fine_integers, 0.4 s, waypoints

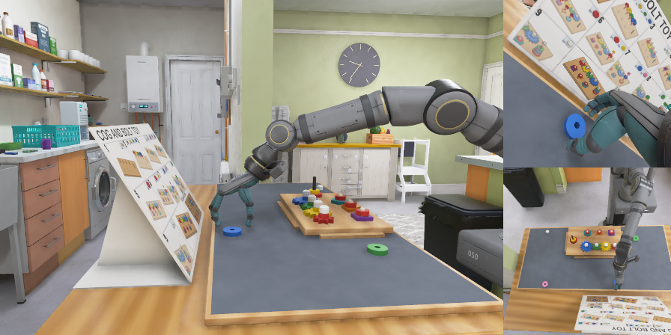R 692 -121 40, 0 0 -100, 98 -19 0, 54, tips 13 6 105, 18 72 106, 3 73 105. Base. Camera 727 595 265, -10 -98 -14, -99 10 1
69245,-12111,4042,24193,19987,-9,5403,1268,594,10452,1788,7230,10582,297,7282,10532,0,0,0

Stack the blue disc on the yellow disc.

69271,-12096,2645,24194,19973,-1,5421,1273,585,10452,1784,7250,10581,301,7256,10534,9,8,0
